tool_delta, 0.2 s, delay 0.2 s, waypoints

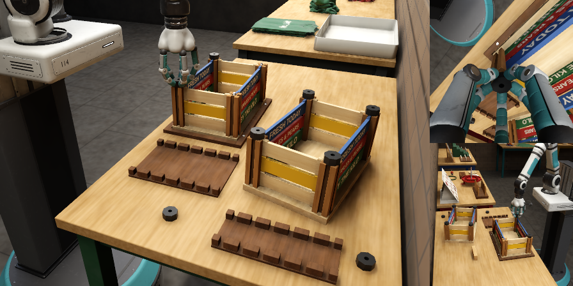R -103 394 1024, 0 100 0, 87 0 -49, 26, tips 0 -21 147, 19 -6 146, 12 17 146, -11 17 146, -19 -6 146. Base. Camera 558, 0 51 86, 100 0 0

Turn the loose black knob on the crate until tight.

R499500499500500551486t500526484i471511479m482474479r515472478l531509478 B500500500
